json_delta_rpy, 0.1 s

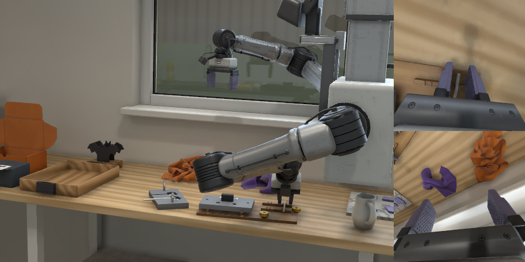R 528 -347 389, 1 0 -100, 93 -36 1, 94. L 234 -154 34, 7 -49 -87, -99 -13 0, 26. Base. Camera -50 1671 577, 31 -93 -17, -95 -32 3

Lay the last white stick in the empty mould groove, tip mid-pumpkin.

{"left": {"grip": 0.00}}
